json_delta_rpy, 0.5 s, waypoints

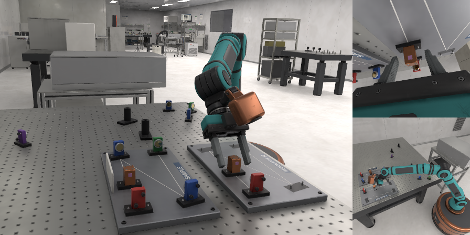R 984 518 49, 36 57 -74, -84 54 1, 60. Base. Camera 1641 862 354, -75 -61 -26, -64 77 3

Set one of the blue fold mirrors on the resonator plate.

{"arm": {"position": {"x": -15.1, "y": -21.8, "z": 63.4}}, "base": {"forward": 0.0, "left": -0.1, "turn_left": 0.0}}
